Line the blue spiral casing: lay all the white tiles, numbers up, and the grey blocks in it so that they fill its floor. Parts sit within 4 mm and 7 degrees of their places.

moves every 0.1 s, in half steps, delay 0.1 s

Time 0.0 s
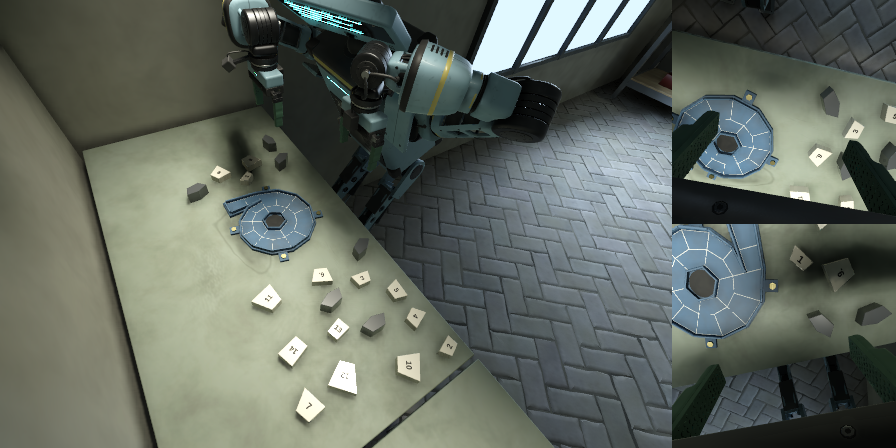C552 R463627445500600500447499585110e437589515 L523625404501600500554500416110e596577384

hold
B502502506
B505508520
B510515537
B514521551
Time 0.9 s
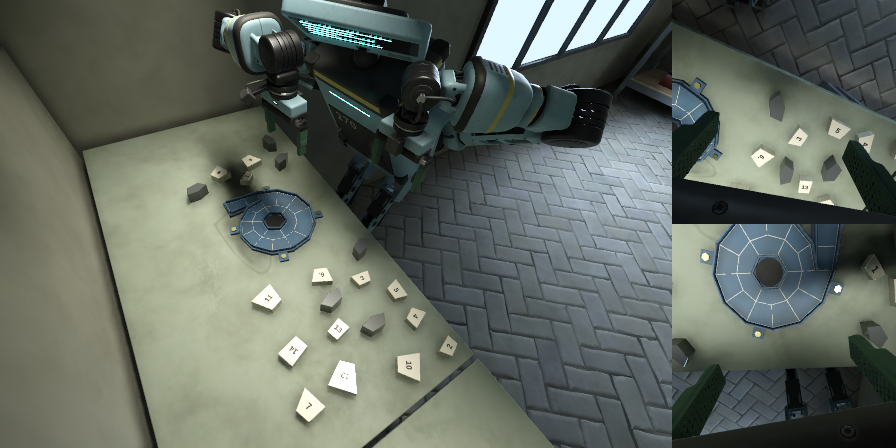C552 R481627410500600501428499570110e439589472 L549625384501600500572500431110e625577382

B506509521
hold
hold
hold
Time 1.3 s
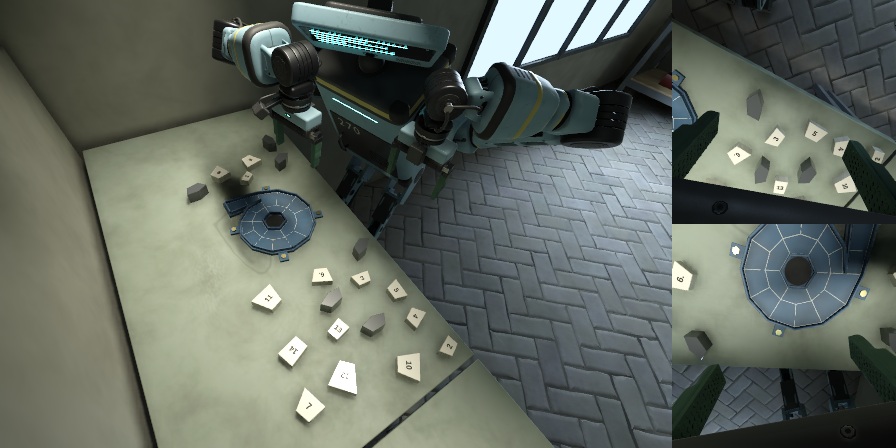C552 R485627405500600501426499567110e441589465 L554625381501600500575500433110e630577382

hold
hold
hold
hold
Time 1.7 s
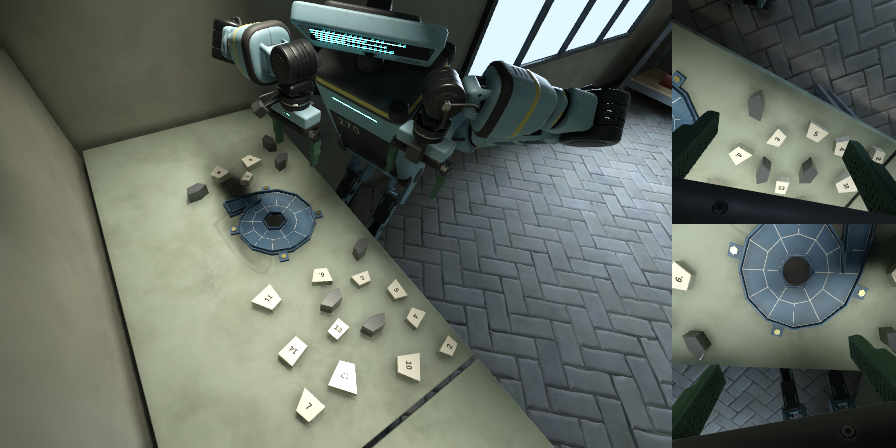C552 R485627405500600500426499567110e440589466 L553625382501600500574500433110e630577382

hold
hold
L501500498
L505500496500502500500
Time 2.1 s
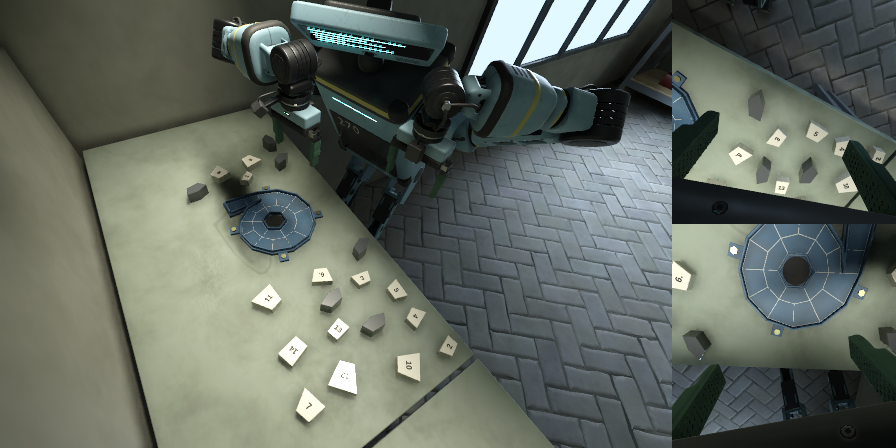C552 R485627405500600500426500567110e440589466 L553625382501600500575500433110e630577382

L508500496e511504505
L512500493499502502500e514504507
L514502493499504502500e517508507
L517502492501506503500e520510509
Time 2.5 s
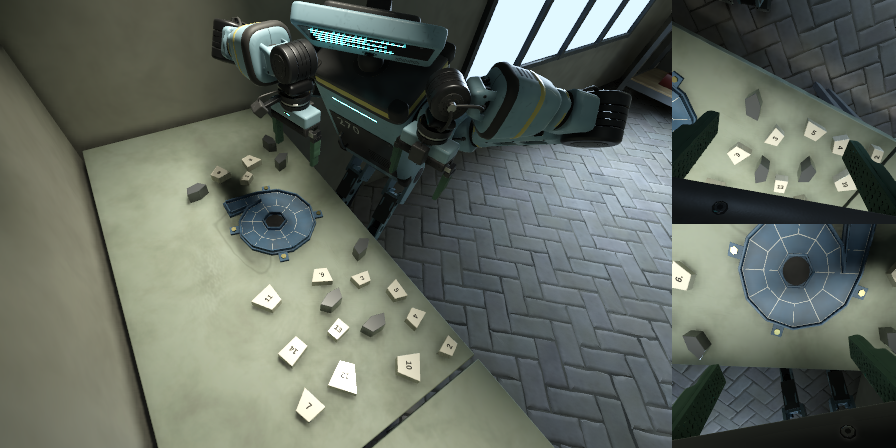C552 R485626405500600500426500567110e440589466 L556625380500600500573500432110e633578383

L520502489501508503500e523514509
L522502489501508503500e525516510
L522506489501510503500e527516511
L525506488499512504500e528522509
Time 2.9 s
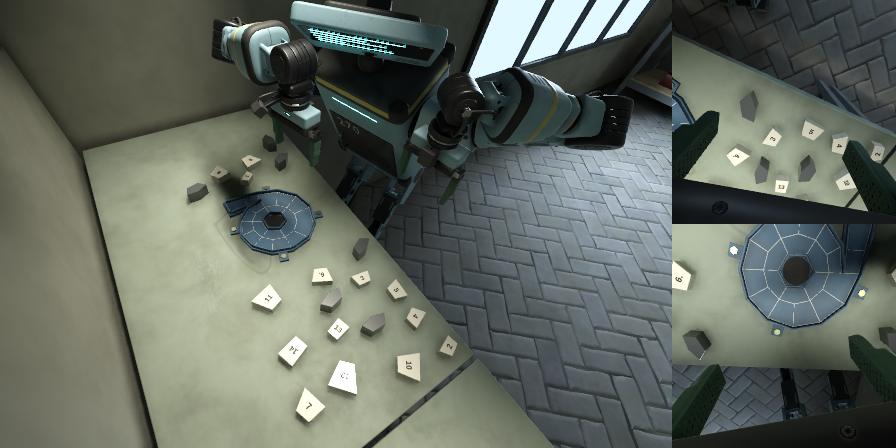C552 R485627405500600500426500567110e440589466 L560626378497600501568502427110e638582385

L527508489499512504500e529526510
L526510491501514506500e528528509
L524512492501516506500e528530509
L523514491501518506500e525534505
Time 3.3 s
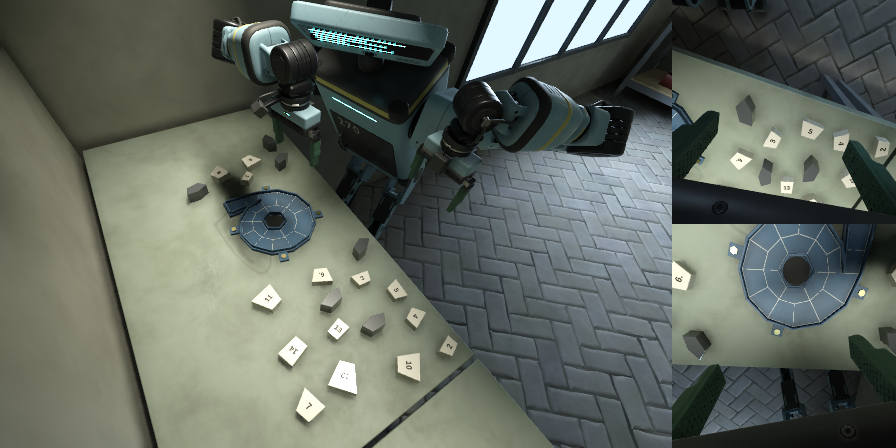C552 R485626405500600500426500567110e440589466 L566628376493600502560506420110e645588387

L522516493501522506500e524538504
L518518495503524507500e522538503
L517520497503526507500e519540501
L513522499500528507500e517546497
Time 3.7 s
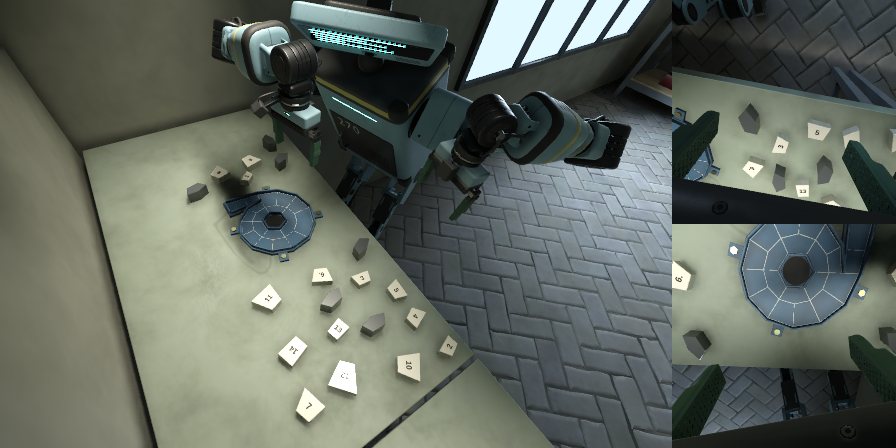C552 R485626405500600500426500567110e440589466 L570632375488599505544510411110e650597388

L507522500500532507500e512544493
L503522502500534507500e507544490
L501524503500536507500e502540489
L495524504500538507500e498542484
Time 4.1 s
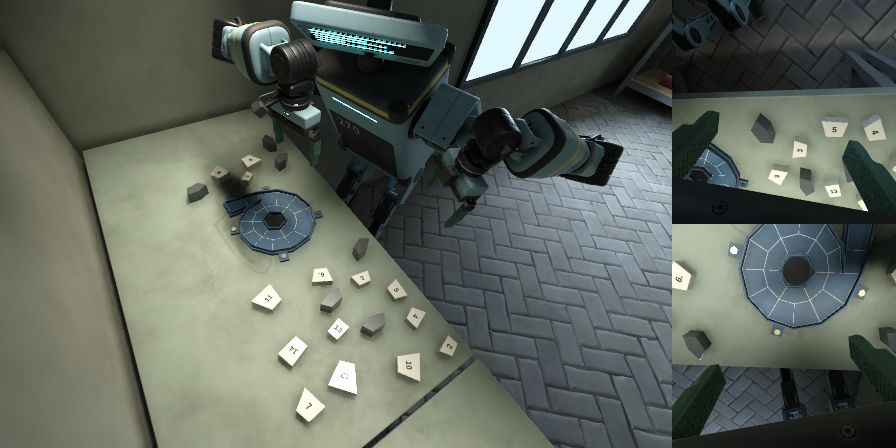C552 R485627405500600500426500567110e440589466 L571637375484598509522512403110e652605386

L491522506500540507500e492540480
L488520507498540506500e490536479
L486520507495542507500e487536477
L484518509494542505500e482530476
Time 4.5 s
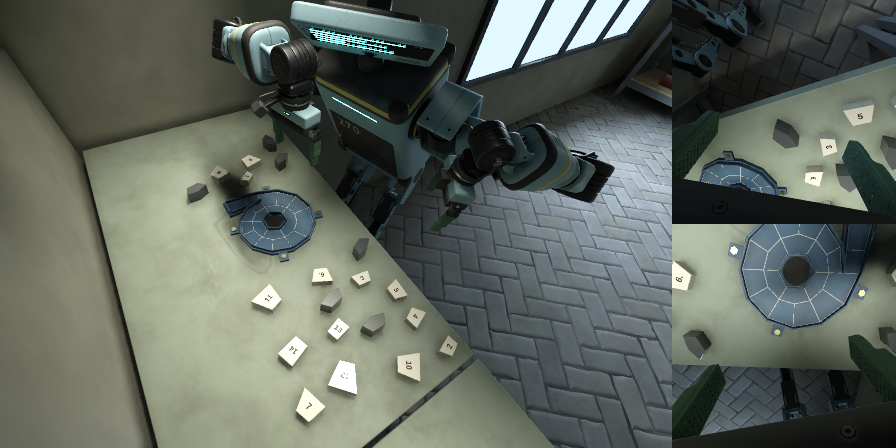C552 R485626405500600500426500567110e440589466 L569642377482597513486511402110e650616381

L482516509493542503500e479524474
L480514511493544503500e475518473
L482512509493544503500e476516474
L483510508492542502500e475512476
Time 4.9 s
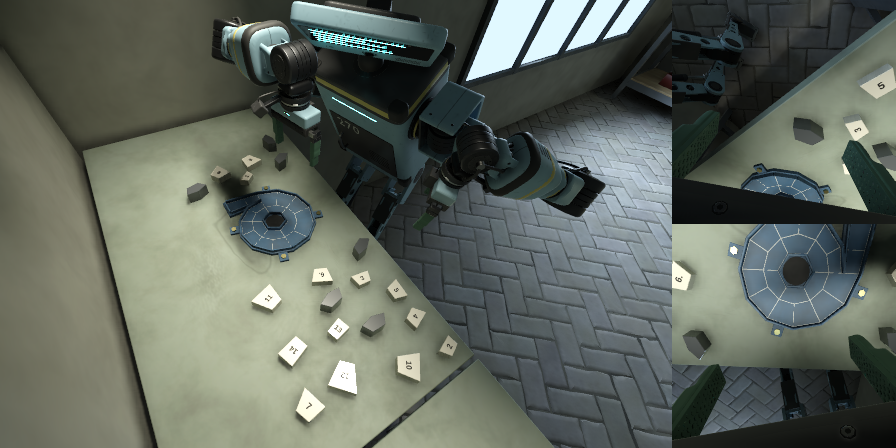C552 R485626405500600500426499567110e440589466 L565645379484598514458506410110e646619377

Re502498501 L483510508491540499500e474506478
L483508508491540499500e472502476
Re502500501 L484506509489542498500e471496478
L487504505489538498500e475494483
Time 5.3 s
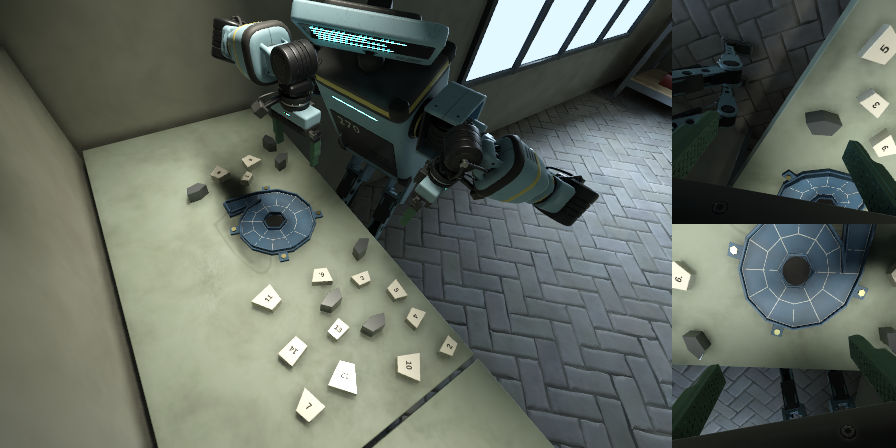C552 R485627405500600500426499567110e441589466 L561647380489599512430501429110e639621371

L489502505489536498500e475490483
Re498504499 L491502503491532496500e479486485
L491504503492528494500e482488488
L493502503492526497500e481488492
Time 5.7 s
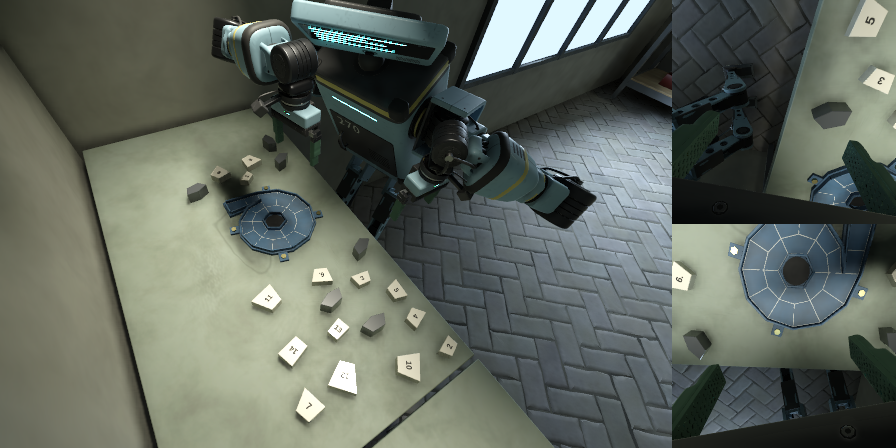C552 R485627405500600500426499567110e440589466 L559648381494600507415499447110e635619368

L494500501492524497500
L497500501493520495500e485486494
L497500501493516495500
L497498501495514497500
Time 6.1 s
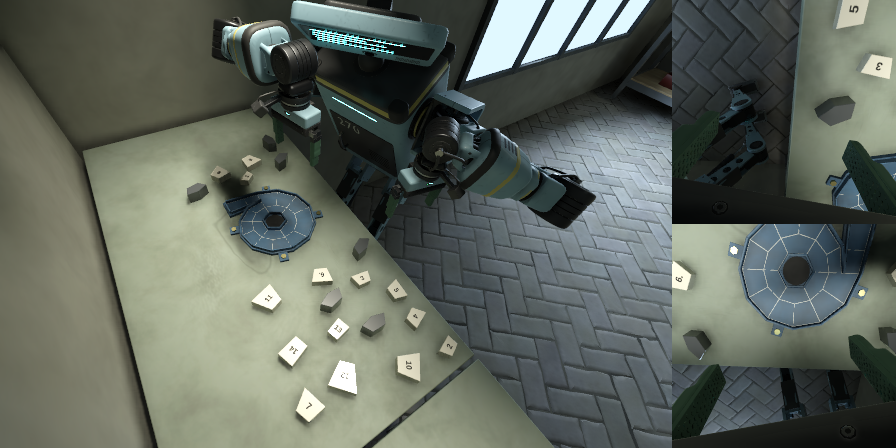C552 R485626405500600500426499567110e440589466 L558648381498600503407499462110e632616366

L498500499497512498500e491490499
L498500499497508498500
L500500500498504499500
hold
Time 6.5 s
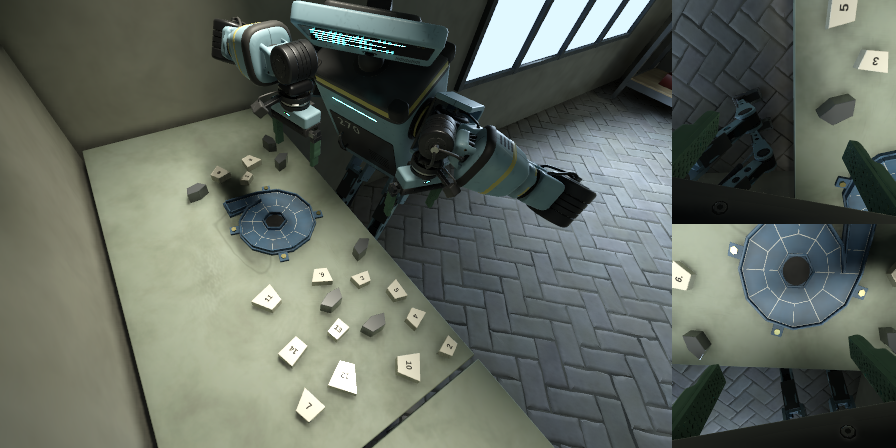C552 R485627405500600500426499567110e440589466 L557648381500600500405500470110e630614365

L500500500
L500500500500500500500
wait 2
R497500505 L502502494500496500500
R493500514 L505508486500488500500
R480500537 L511518466500470500500
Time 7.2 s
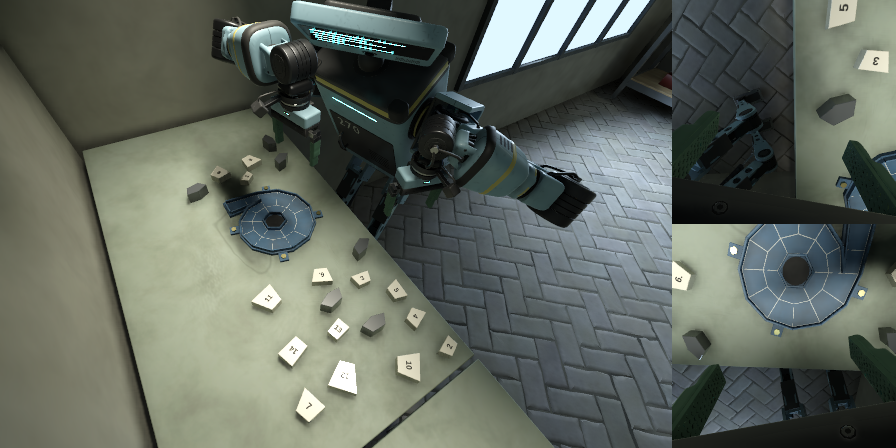C552 R484627406500600500426499567110e439589467 L558648380500600500405500468110e631615365

R467500560 L518526442500450500460
R454504582 L525534420500432500460
R446510597500500500500e436508590 L530538407500420500460
R442522603 L533538399500414500460
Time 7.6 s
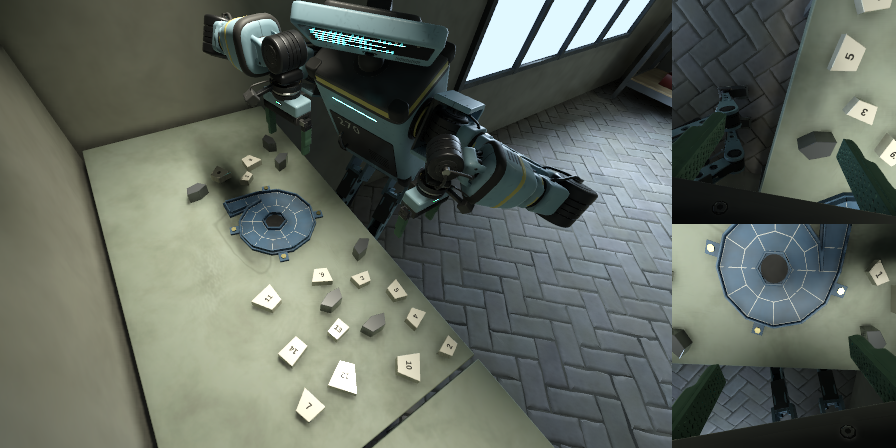C552 R477627418500600500426500567110e431591476 L562654369500600500422500437092e636619369

R445536603500500500500 L532536396500412500468
R452544588 L533538394499412502500
R460544569 L532540396499412502500
R475530544 L532540396500412500500
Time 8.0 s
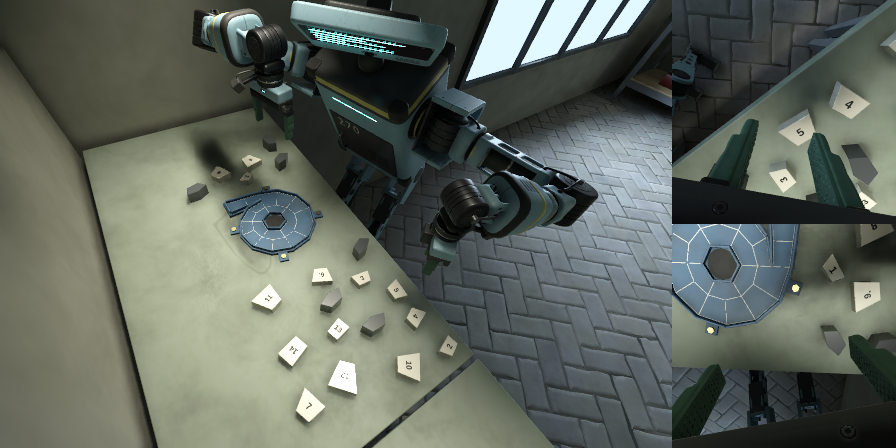C552 R465635442500600499426501567110e416599501 L570663344500600500486500401046e641622372

R488516521 L532538396500412500500
R495506507 L532538396500412500500
L531538398500414500500e477500480
L526536412499426502500e476498479
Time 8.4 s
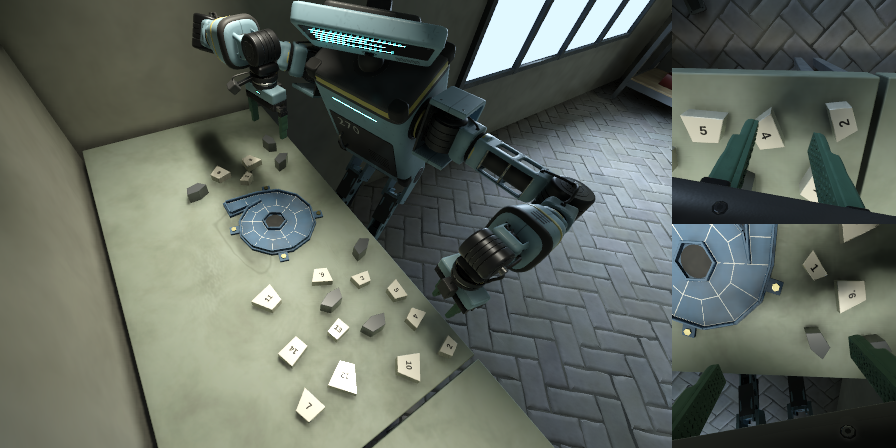C552 R462638446500600500426500567110e415601505 L577671324500600501543500410046e639623370

Re502494501 L520530429499440502500e477498484
L512520455499462502500
L503510478498482499500
L498504492498494499500
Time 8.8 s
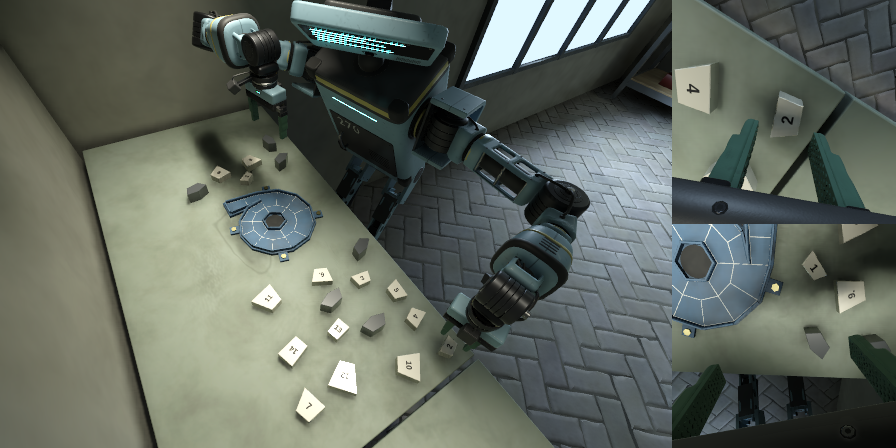C552 R462638446500600500426500567110e415600505 L583678309500600501578500438046e634623367

hold
hold
L502504501
L501512503
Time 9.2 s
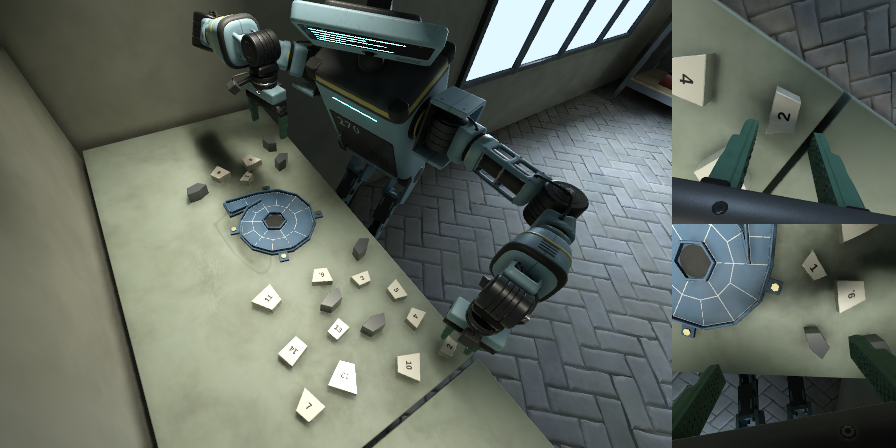C552 R462638446500600500426500567110e415600505 L583679308500600500580500440046e633623366

L501524506
L502534504
L502538501
L500538500
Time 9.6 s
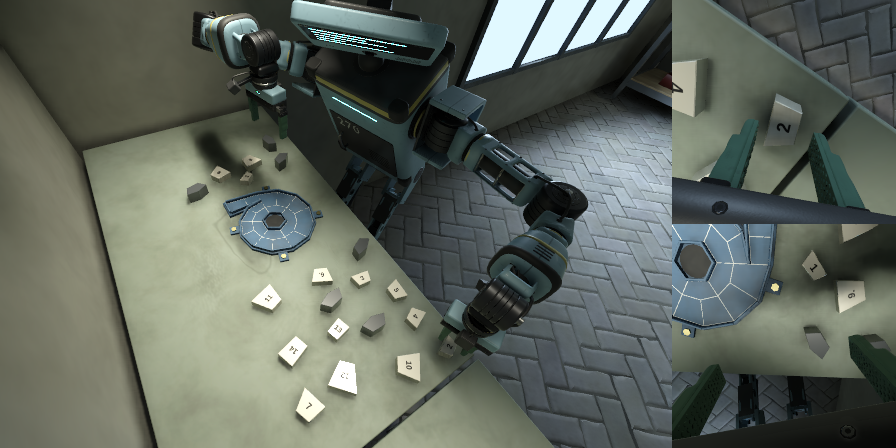C552 R462638446500600500426500567110e415600505 L583686309500600500580500440046e634624367

L500528500
L500516500
hold
hold
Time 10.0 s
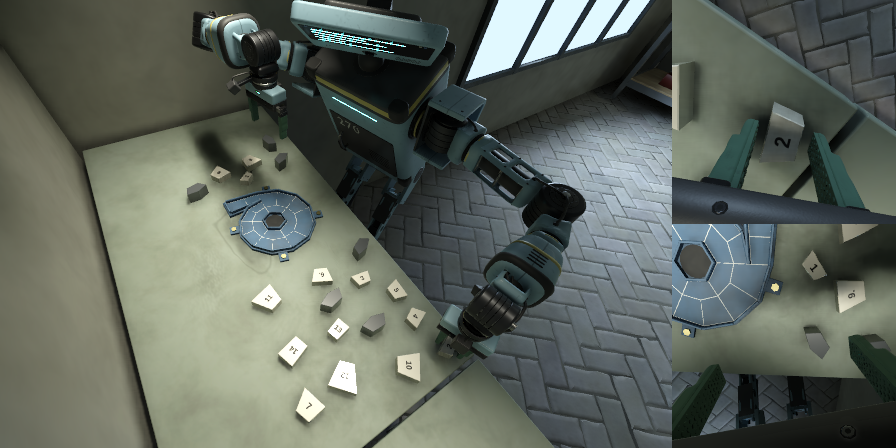C552 R462638446500600500426500567110e415600505 L583690309501600500580499440046e633625367

L498500499500502500460
L500500500500502500460
L499500502500500500463
hold
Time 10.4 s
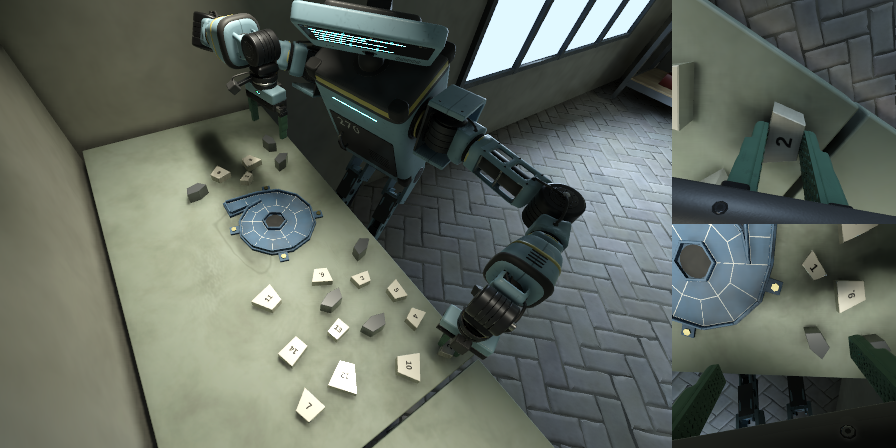C552 R462638446500600500426500567110e415600505 L583690309501600500579499439028e633625366

L500500500
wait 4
L500490500
L500478500
L498456503
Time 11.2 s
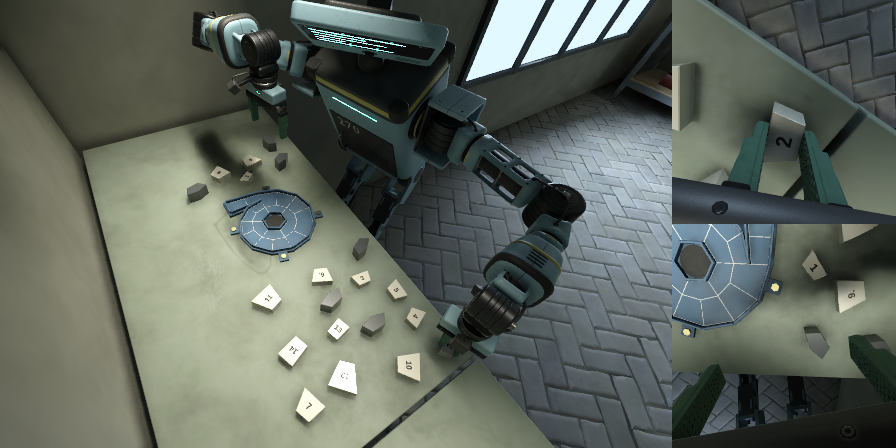C552 R462638446500600500426500567110e415600505 L583689309501600500579500439028e633625367

L492440509
L473438522500498500500
L450448538502496501500
L424470555502494501500
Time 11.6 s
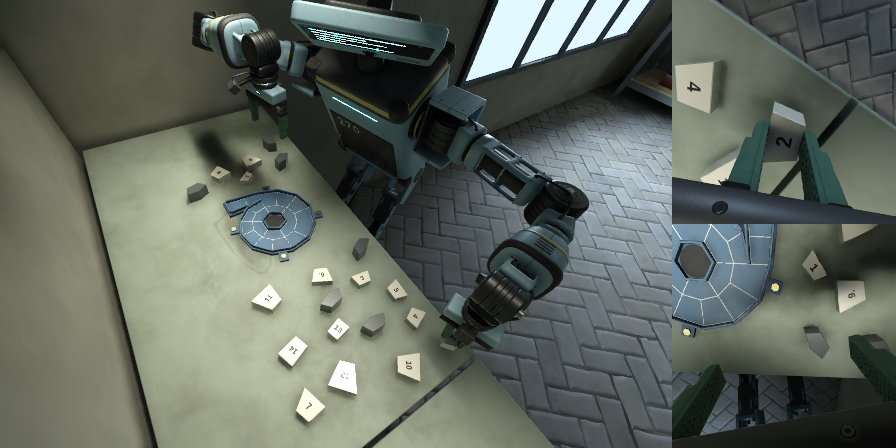C552 R462638446500600500426500567110e415600505 L580678311500600499580500440028e634623367

L405490568500492500500e472490481
L398500576501490498500e463486477
L397498577502490501500e454490476
L394498580502490501500
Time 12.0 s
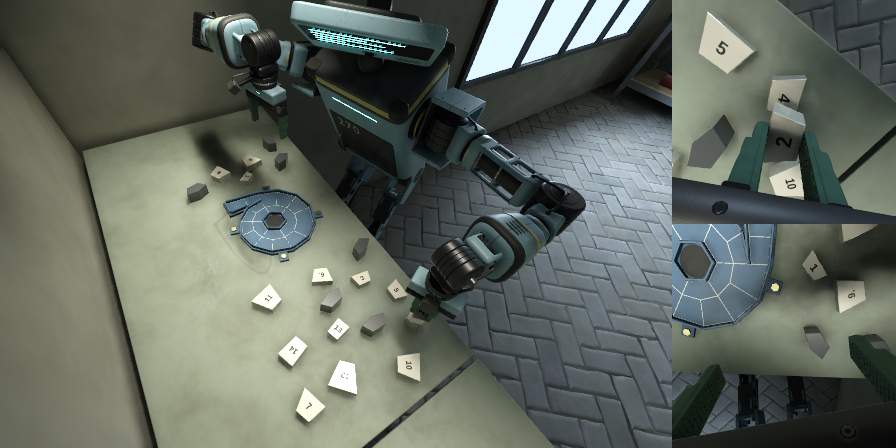C552 R462638446500600500426500567110e415600505 L561674325500600499583499445028e628621363

L394500580502490501500
L394500578502490501500
L397500577501490498500
L395500579500492500500e404490478
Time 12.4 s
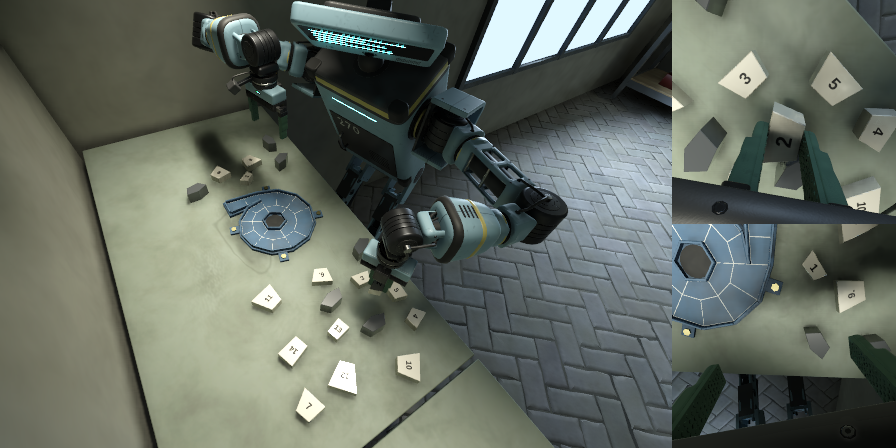C552 R462638446500600500426500567110e415600505 L534674344500600500588500452028e608620355

L394500578502492501500e402488484
L395498576502490501500e390490491
L394500578500490500500e387492498
L395498579500490500500e383494508
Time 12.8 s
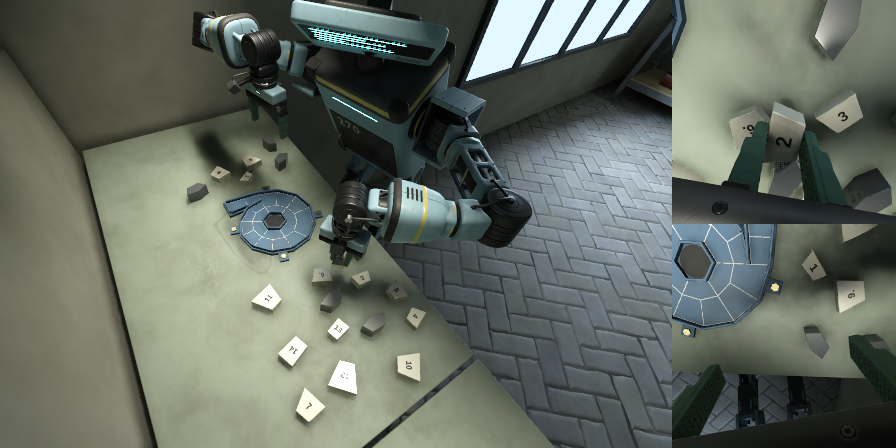C552 R462638446500600500426500567110e415600505 L513674359500600500590500457028e590618353

L394498578502490501500e385496516
L397502577502492501500e387500524
L395498576499492502500e387500534
L394498578499490502500e386494546
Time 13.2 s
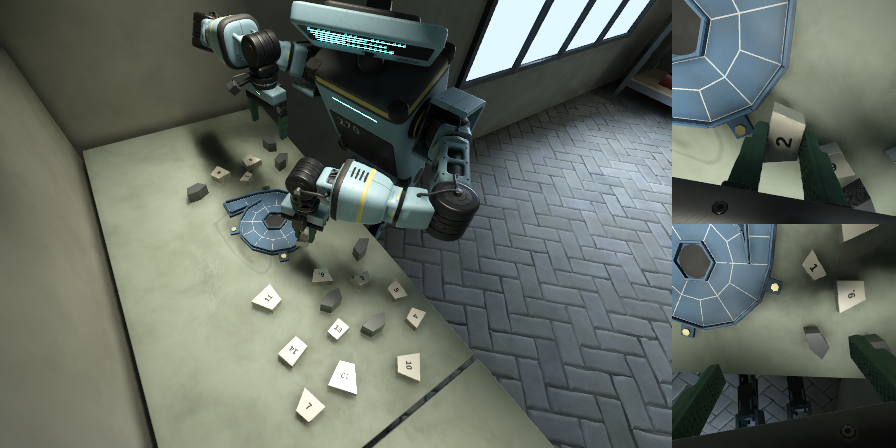C552 R462638446500600500426500567110e415600505 L490674376501600500593500464028e564617356

L395502579500490500500
L394502578502490501500
L399508574502492501500
L413514564500494500500
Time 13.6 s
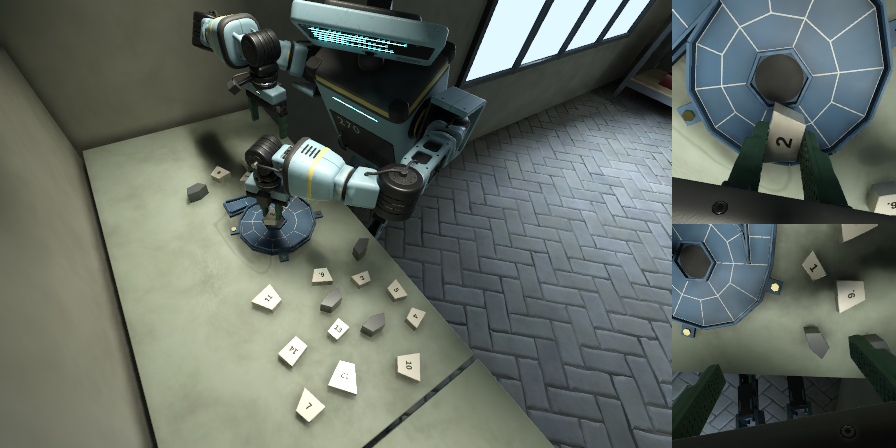C552 R462638446500600500426500567110e415600505 L466674393500600500596500471028e539617368

L429520551499494502500e436508563
L455516530
L478510514500498500500
hold
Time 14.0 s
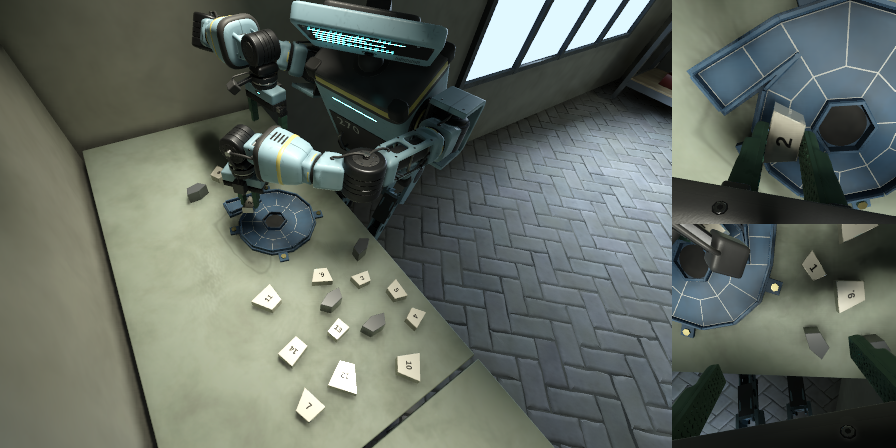C552 R462638446500600500426500567110e415600505 L450678405500600500597500476028e523620383

hold
hold
hold
L497506498
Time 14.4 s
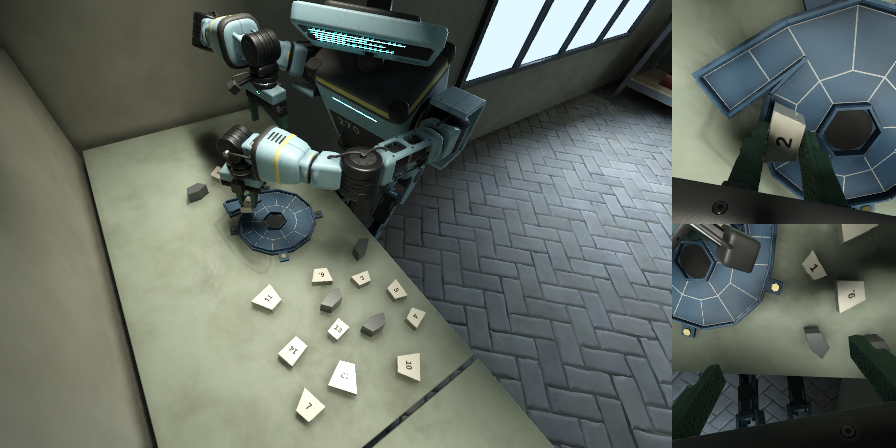C552 R462638446500600500426500567110e415600505 L449678405500600500597500476028e523620383

L496514495
L496524495
L497530498
L498528499
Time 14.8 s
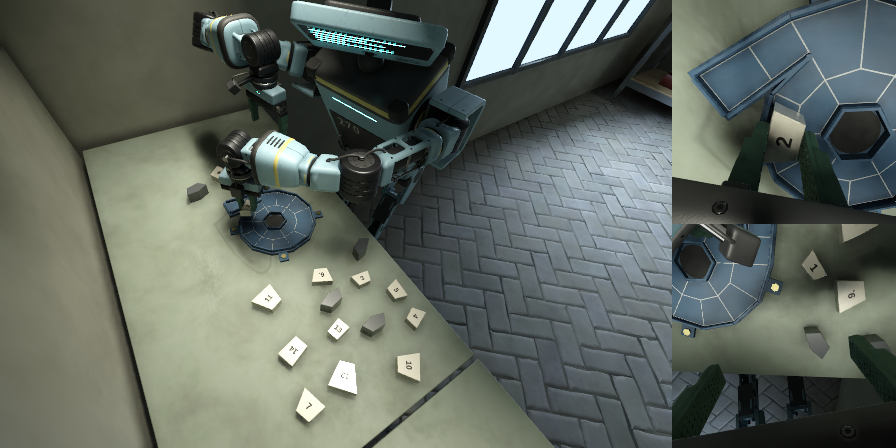C552 R462638446500600500426500567110e415600505 L448683404501600500597499476028e522623383

L498522499
L498514499
L500510500
L500506500
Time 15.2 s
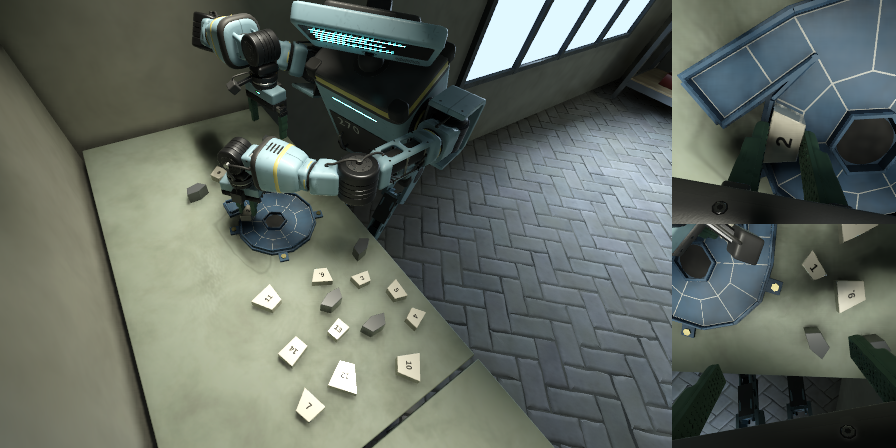C552 R462638446500600500426500567110e415600505 L448687404500600500597499476028e522625384

L500504500
hold
L500502500500500500510
L500502500500500500508
hold
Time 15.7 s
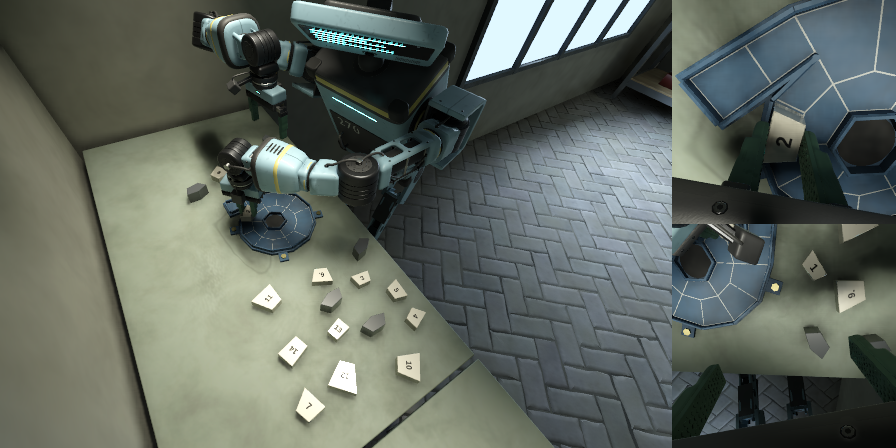C552 R462638446500600500426500567110e415600505 L448687404501600500597499476033e522625384

hold
hold
L500490500
L502478501
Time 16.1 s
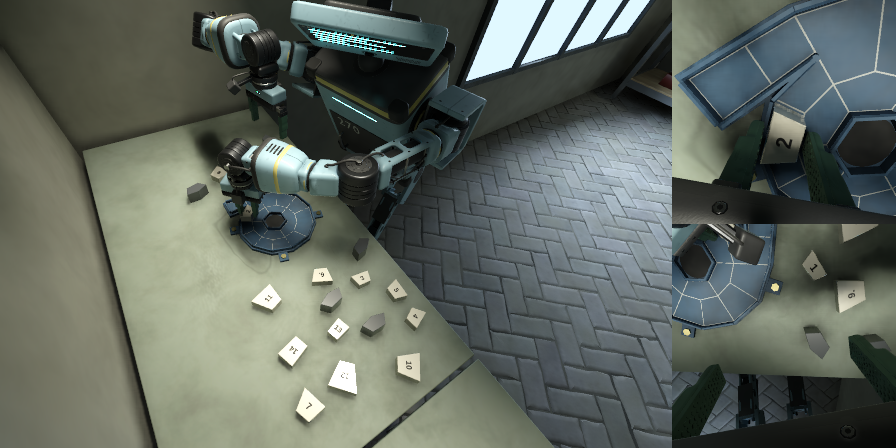C552 R462638446500600500426500567110e415600505 L448687404501600500597499476036e522625384

L508462496500502500500
L521452487499506502512e517468478
L546462471499514502500e544472453
L572482455500522500500e567486434
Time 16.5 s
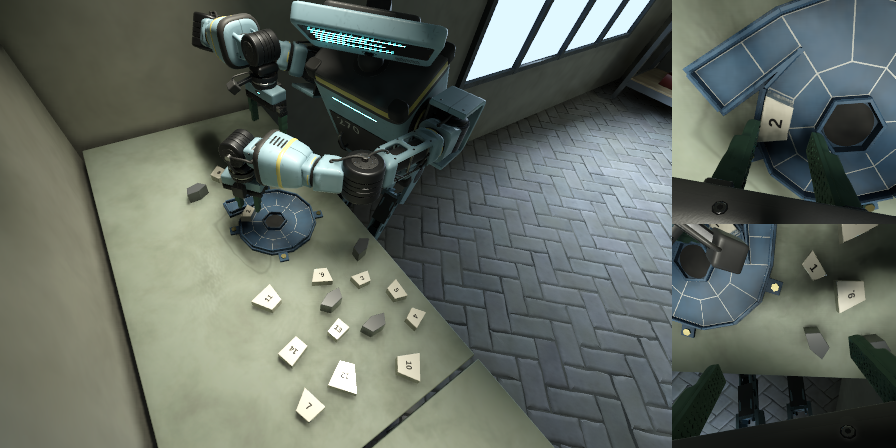C552 R462638446500600500426500567110e415600505 L453678401500600499596500470048e527620378

L594494440501528498500e588494424
L609498432500532500500e603496423
L617500427500534500500e617498427
L617502427500536500500e618500440
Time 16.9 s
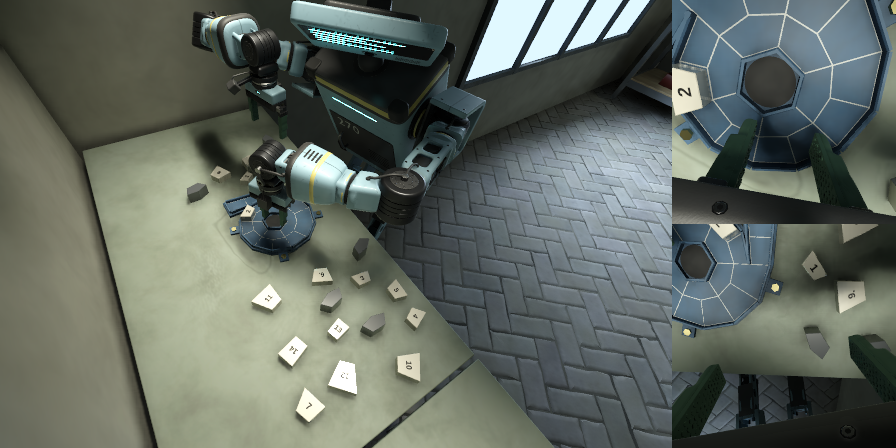C552 R462638446500600500426500567110e415600505 L473677389499600499588500452048e543619365

L614500428500536500500e619502453
L616500426498534499500e624500464
L616502426498534499500e626500475
L617502427499534497500
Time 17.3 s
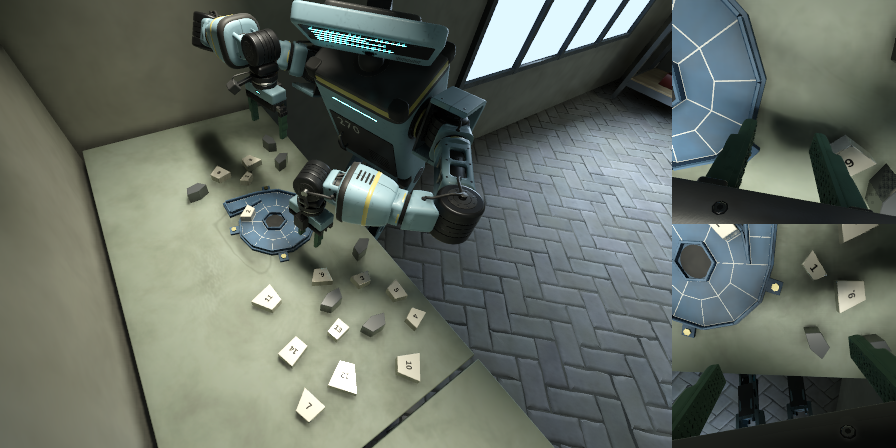C552 R462638446500600500426500567110e415600505 L499677374499600499572500430048e570619354

L614506428501534498500
L611512430500534500500
L598524438498530499500
L576530452498522499500e575508515
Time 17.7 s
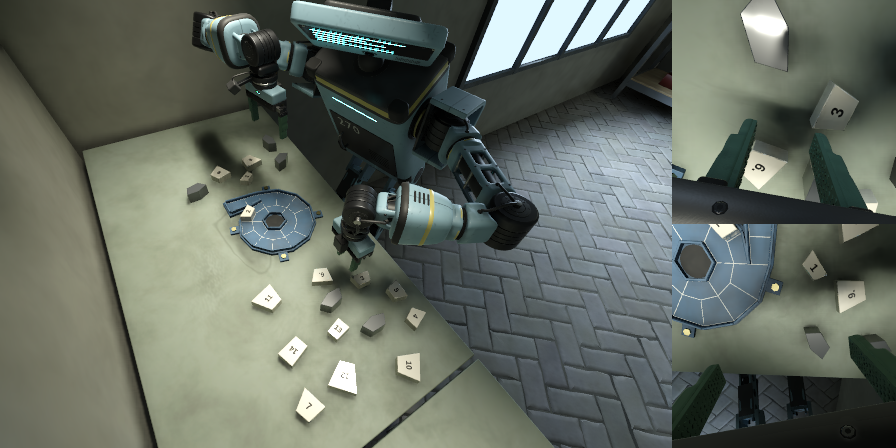C552 R462638446500600500426500567110e415600505 L524679358499600500552501414048e599621353

L547526469498514499500
L523514484500508500500
L508508496
L501502498
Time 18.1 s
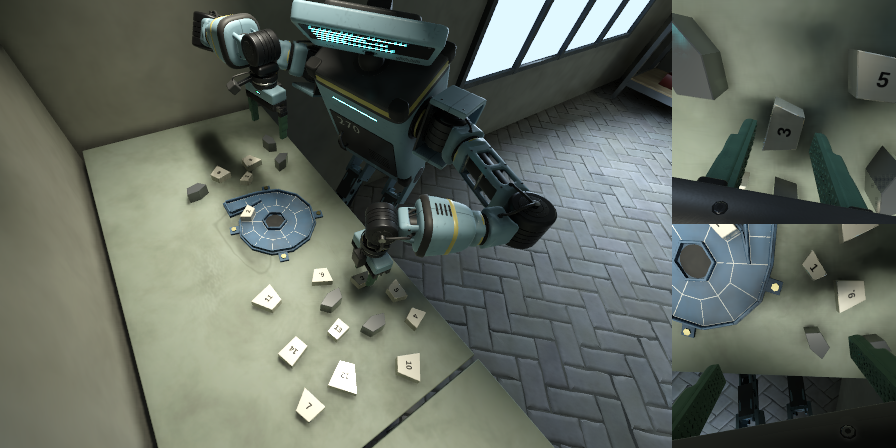C552 R462638446500600500426500567110e415600505 L533684353499600500543501410048e611623356

hold
hold
L498502499
L497506498
L496512499
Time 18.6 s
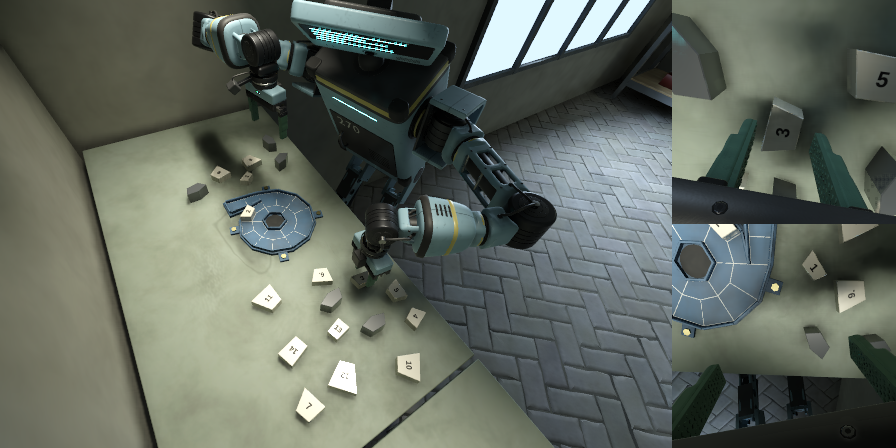C552 R462638446500600500426500567110e415600505 L533685352499600500543500410048e611623356

L497516501
L497520501
L498518499
L500514500
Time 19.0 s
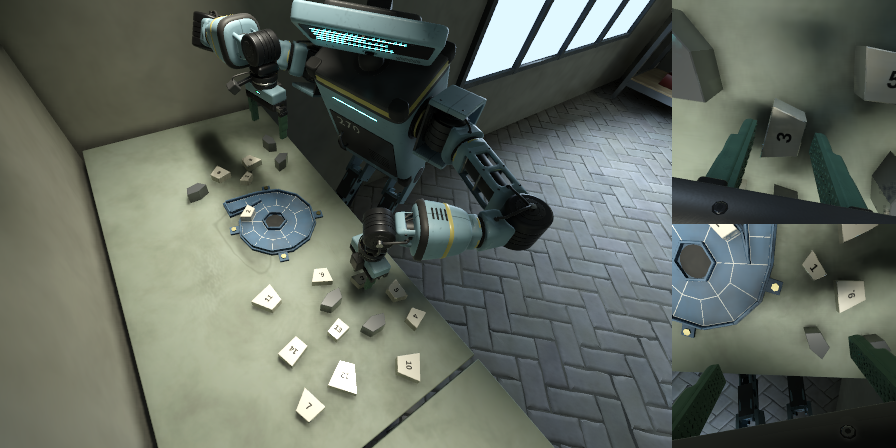C552 R462638446500600500426500567110e415600505 L533688352500600500543500410048e610624356

L500508500
L500504500
hold
hold
